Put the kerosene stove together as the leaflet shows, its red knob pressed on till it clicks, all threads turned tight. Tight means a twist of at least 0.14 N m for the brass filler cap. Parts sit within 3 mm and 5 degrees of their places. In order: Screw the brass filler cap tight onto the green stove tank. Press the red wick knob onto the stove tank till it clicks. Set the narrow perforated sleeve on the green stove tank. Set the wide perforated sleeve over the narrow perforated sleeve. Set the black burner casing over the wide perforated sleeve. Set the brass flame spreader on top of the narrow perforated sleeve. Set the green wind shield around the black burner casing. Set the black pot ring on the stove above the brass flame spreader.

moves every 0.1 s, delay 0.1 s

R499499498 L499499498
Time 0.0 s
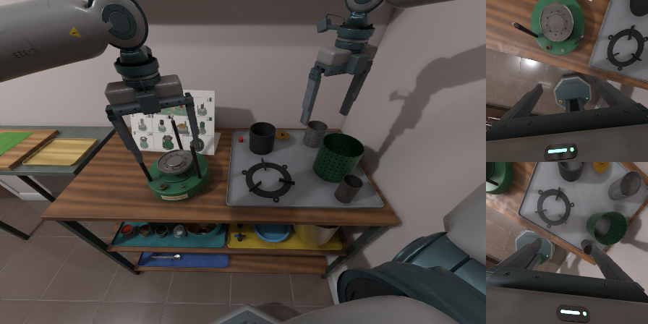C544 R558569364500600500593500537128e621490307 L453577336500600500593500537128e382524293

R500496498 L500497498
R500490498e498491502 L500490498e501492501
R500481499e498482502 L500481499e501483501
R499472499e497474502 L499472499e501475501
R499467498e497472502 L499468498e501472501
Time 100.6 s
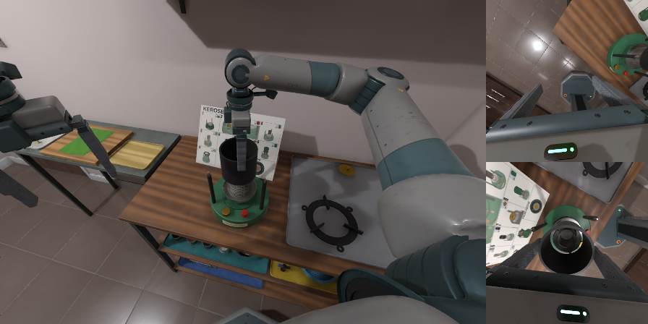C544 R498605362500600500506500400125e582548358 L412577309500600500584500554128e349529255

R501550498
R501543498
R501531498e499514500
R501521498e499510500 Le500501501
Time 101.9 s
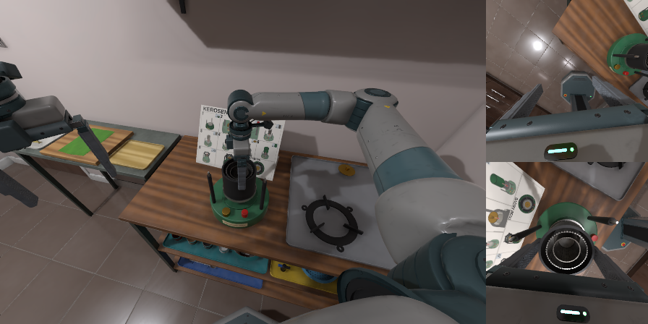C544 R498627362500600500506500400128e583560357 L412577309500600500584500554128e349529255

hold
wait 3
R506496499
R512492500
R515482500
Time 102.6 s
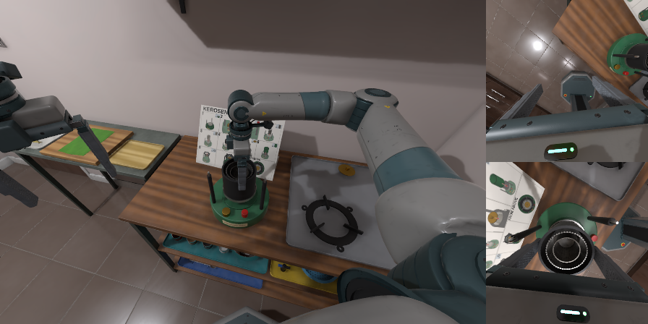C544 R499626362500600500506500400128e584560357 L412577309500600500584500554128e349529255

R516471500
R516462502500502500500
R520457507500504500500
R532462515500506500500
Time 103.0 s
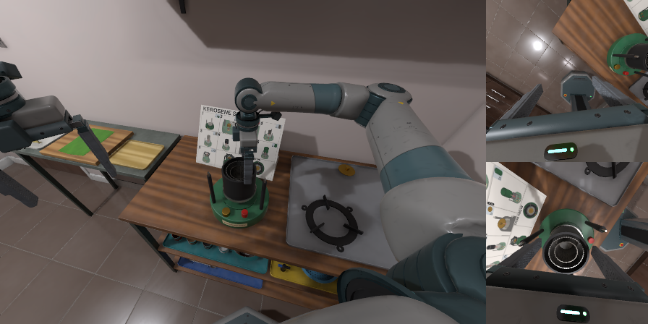C544 R504617363499600500505500400128e588556356 L412577309500600500584500554128e349529255

R547472523500508499500
R559488527500507499500
R565501527500504500496
R567514525500501500500e550506473
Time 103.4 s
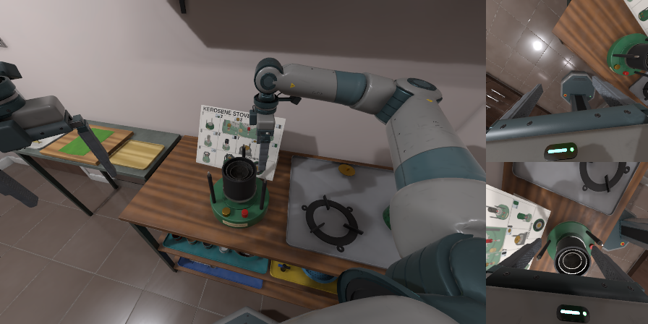C544 R518609371500600500497500400128e599552352 L412577309500600500584500554128e349529255

R568521523500498500483
R567525521
R567526520500497499483
R567526520
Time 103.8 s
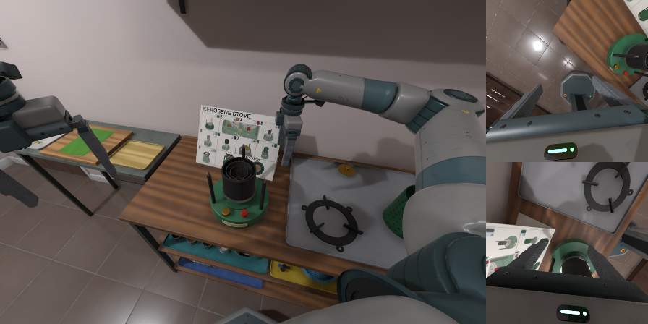C544 R540616378499600499499499400093e615555342 L412577309500600500584500554128e349529255

R567525520501499499483
R567524521
R567524521501499500483
R568524520
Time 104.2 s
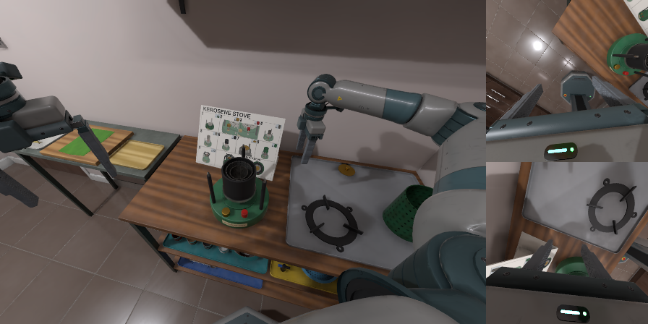C544 R562625386500600500500500400059e627558333 L412577309500600500584500554128e349529255

R567524520501498500486
R567525520e516500483
R567525520501498499500e512501486
R567526520
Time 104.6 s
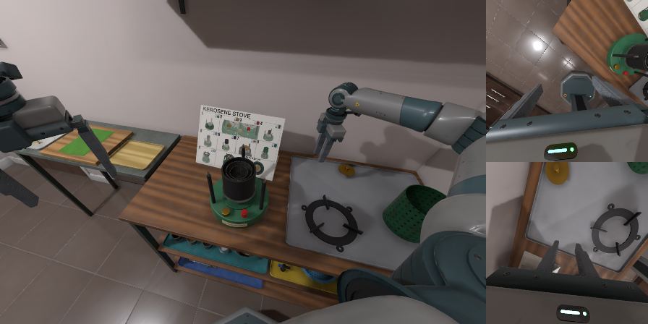C544 R583633393499600500502500400042e634559325 L412577309500600500584500554128e348529255

R566526520
R566526520501499499500
R566525521
R567524521501499499500
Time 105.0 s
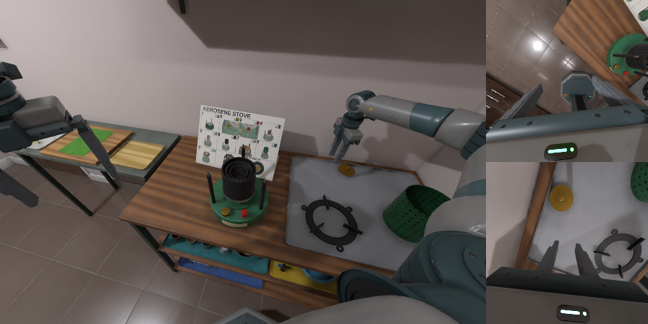C544 R605642400499600499503499400042e637560322 L412577309500600500584500554128e348529255

R566523521501498499500
R559526519
R550529515
R533527510
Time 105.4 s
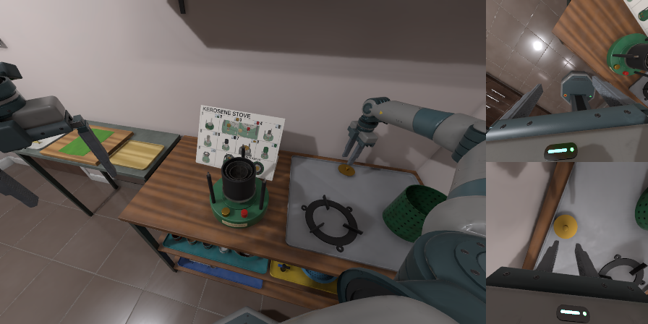C544 R626651406499600499505500400042e635563323 L412577309500600500584500554128e348529255

R519523505
R507514502
hold
hold
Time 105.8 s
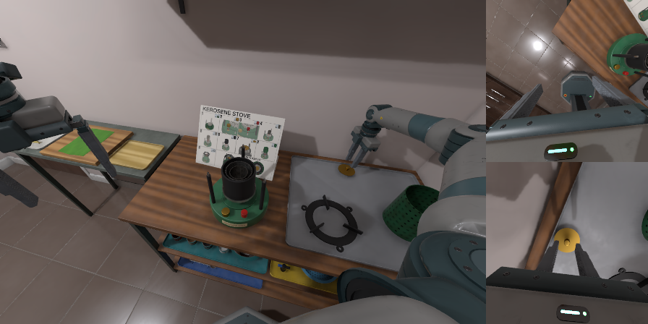C544 R633658409500600500505500400042e632567326 L412577309500600500584500554128e348529255

R500499498500500500500
hold
hold
R499498499
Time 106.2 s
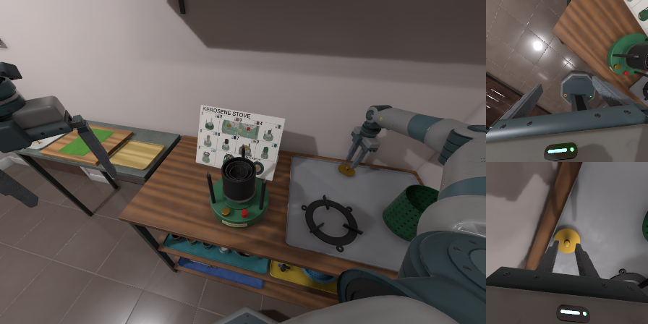C544 R633659409500600500505500400042e632567326 L412577309500600500584500554128e348529255

R499501499
R499505499
R499513498500500500489
R499521498
R499524498
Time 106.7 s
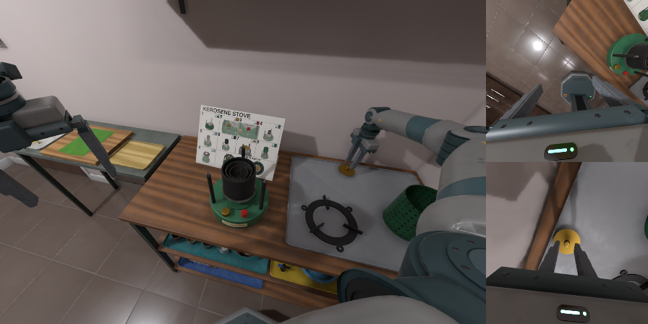C544 R633661408500600500505500400031e632568327 L412577309500600500584500554128e348529255

R499521499
R499514499
R500507499
hold
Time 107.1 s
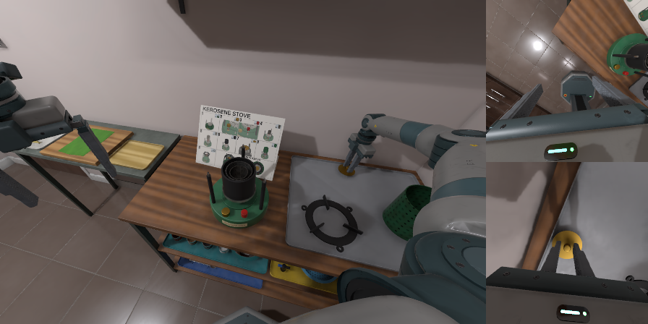C544 R633668408500600500505500400031e630572328 L412577309500600500584500554128e348529255

R499500499
hold
R499499499500500500469
hold
hold
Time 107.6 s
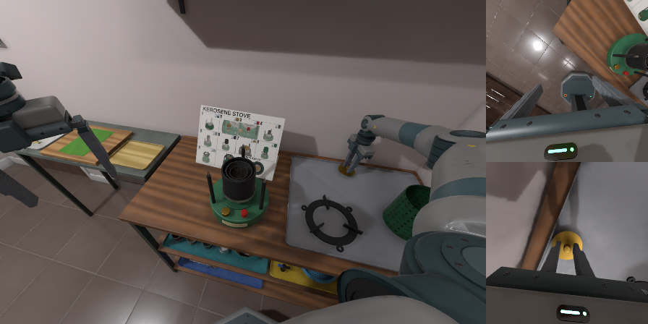C544 R633669409500600500505500400020e629572328 L412577309500600500584500554128e348529255

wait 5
R498498498
hold
hold
hold
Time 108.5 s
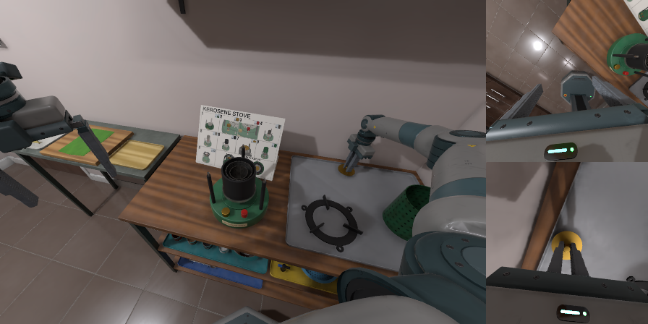C544 R633669408500600499505499400017e629572328 L412577309500600500584500554128e348529255

R499492498
R497485498
R489475495e507484495
R479467491e511480491
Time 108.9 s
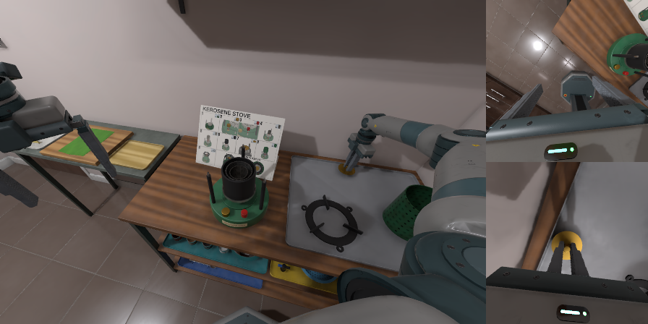C544 R632667408500600500505500400017e630571328 L412577309500600500584500554128e348529255

R464464485e514481488
R450465481e512485489
R441468478
R437469477
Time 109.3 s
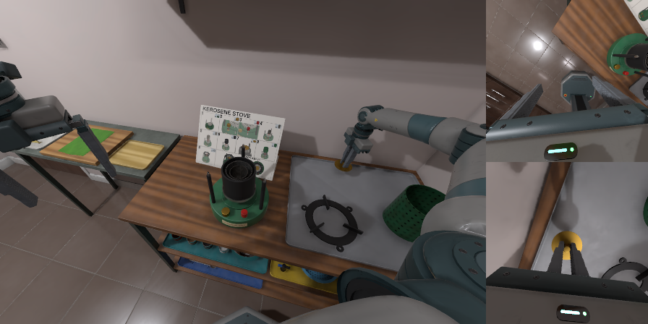C544 R620656404500600500505500400017e635565324 L412577309500600500584500554128e348529255

R436470477
R436469477
R436468478
R436467478
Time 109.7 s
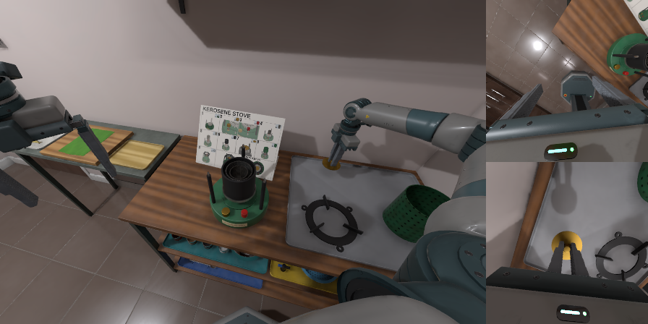C544 R600647397500600500505500400017e637562322 L412577309500600500584500554128e348529255

R436468478
R436468477
R435469477e483492520
R435469477e480492522
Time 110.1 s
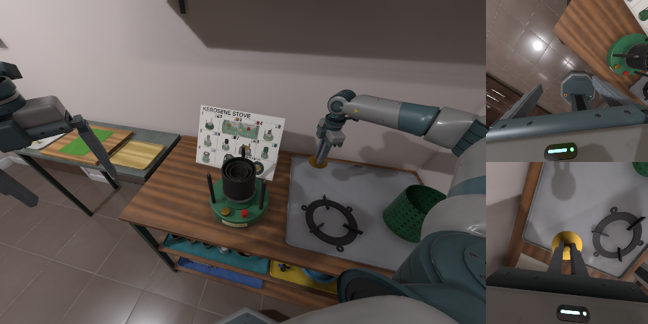C544 R579637391500600500505500400017e635560324 L412577309500600500584500554128e349529255

R436468477
R437468477
R437468477
R437468477
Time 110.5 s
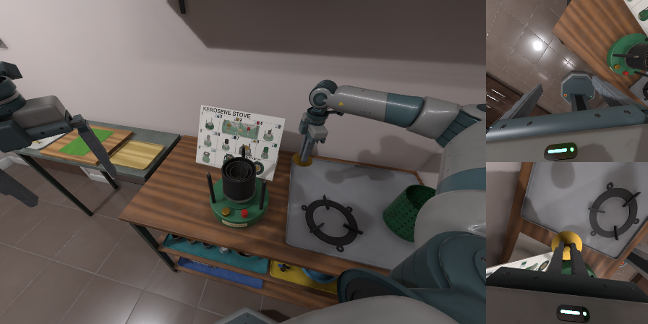C544 R559627384500600500505500400017e628558331 L412577309500600500584500554128e349529255

R436469476
R436469476
R436472476e456489532
R435473476e451488531
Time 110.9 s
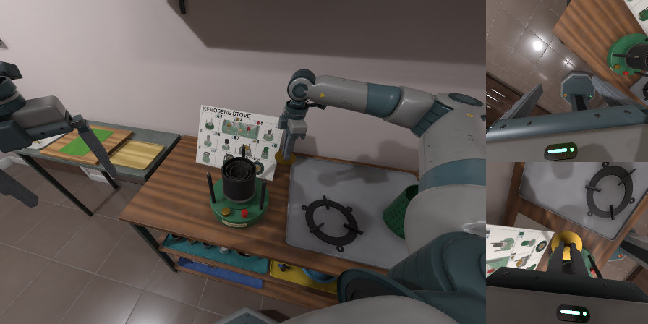C544 R538617376500600500505500400017e618556340 L412577309500600500584500554128e349529255

R434475476e448486530
R434477476
R434480476
R435484476
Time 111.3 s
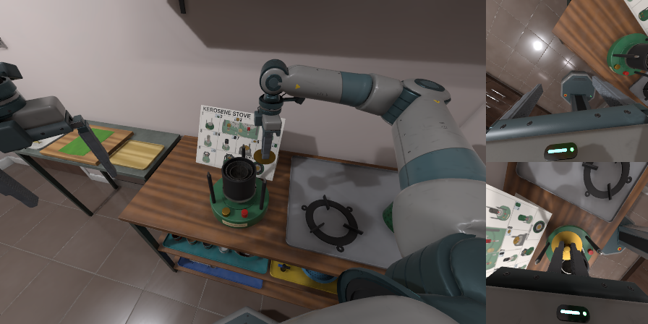C544 R517609369500600500505500400017e602552350 L412577309500600500584500554128e349529255

R442495479
R453506482
R470514488
R485517493
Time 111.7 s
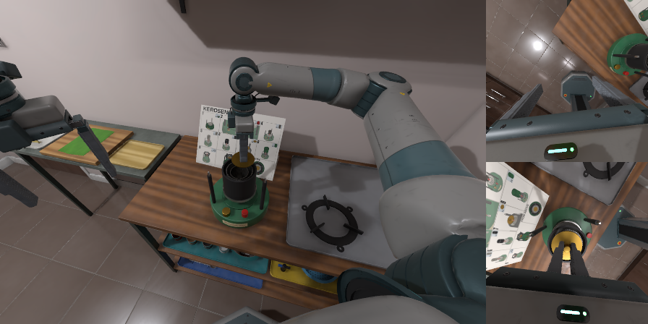C544 R499608363500600500505500400017e585550357 L412577309500600500584500554128e349529255

R495515497
R499511498
hold
hold
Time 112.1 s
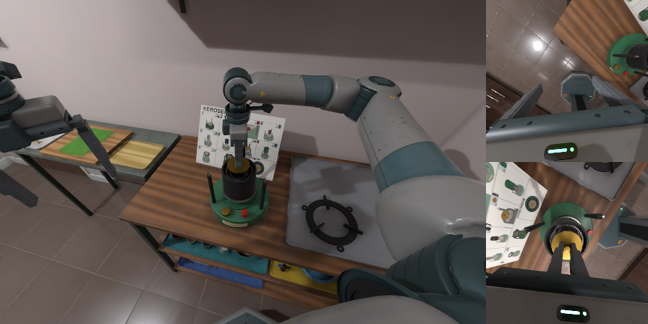C544 R496613362500600500505500400017e581553358 L412577309500600500584500554128e349529255

hold
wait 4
R501499500
R502499500
hold
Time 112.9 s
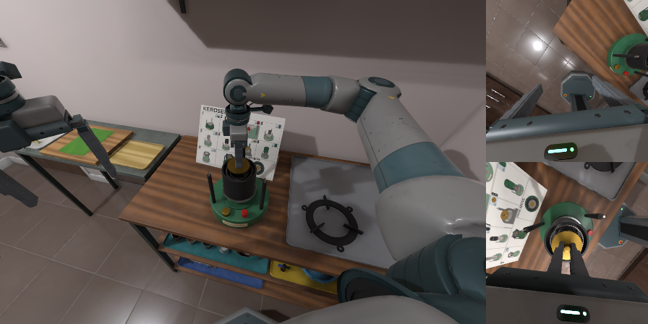C544 R496614362500600500505500400017e581553358 L412577309500600500584500554128e349529255

hold
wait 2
R501502499
R501506499
R501513499499500500500
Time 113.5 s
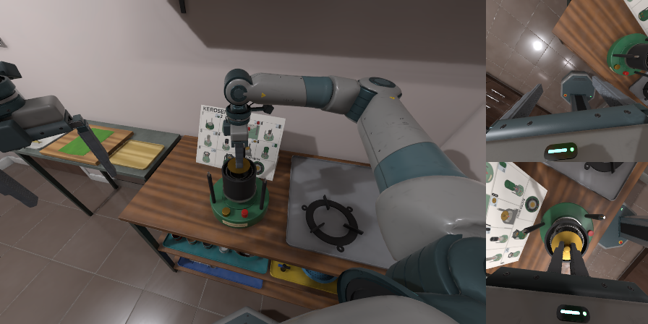C544 R497614362500600500505500400017e582554358 L412577309500600500584500554128e349529255

R501517499
R501517499
R501514499
R501511499
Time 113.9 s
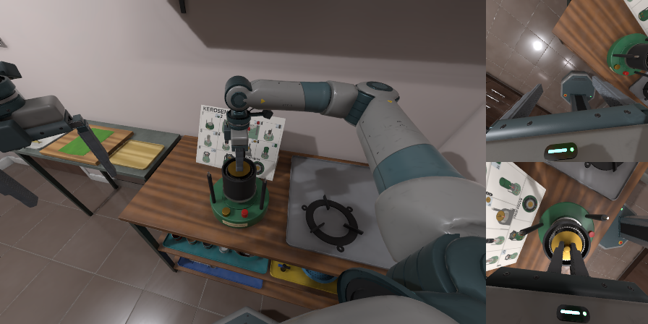C544 R497619362500600499505499400017e582556358 L412577309500600500584500554128e349529255

R500508499
R500505499
hold
hold
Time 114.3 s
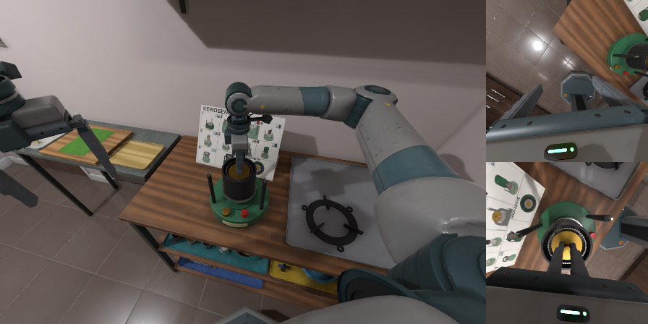C544 R497622362500600499505499400017e582558358 L412577309500600500584500554128e349529255

R500500499500500500511
hold
hold
hold
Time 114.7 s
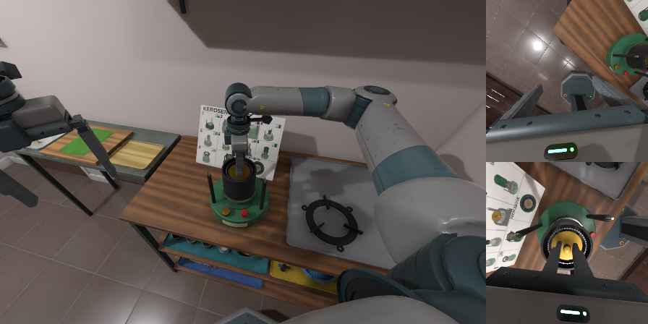C544 R497622362500600499505499400028e582559358 L412577309500600500584500554128e349529255

R501499498
hold
hold
hold
R500493499
